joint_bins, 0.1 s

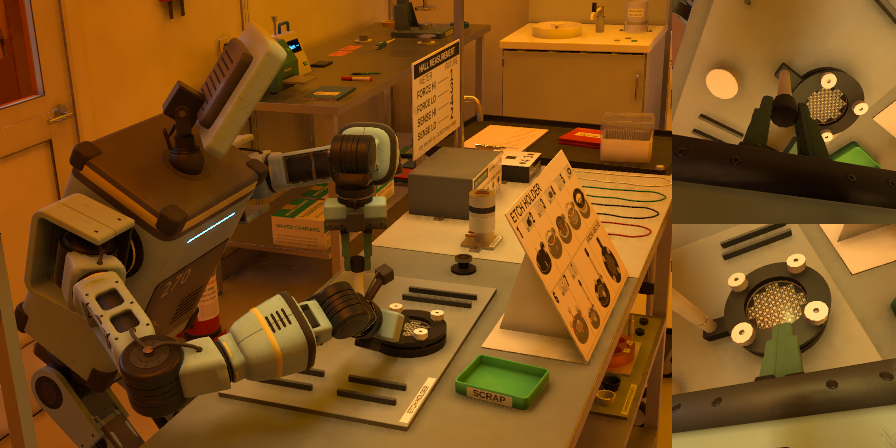R joints 102 38 -69 94 -71 53 -41, 572 -44 55, 10 82 -56, 99 -11 1, 0. L joints 131 14 -76 92 -79 106 -166, 474 17 152, 0 -1 -100, 92 40 0, 26. Torso joints 355. Base. Camera 1175 -1488 832, -42 84 -34, 90 43 -5

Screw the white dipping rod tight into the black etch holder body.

128 128 128 128 128 128 128 0 128 128 128 128 128 128 128 83 128 128 128 128
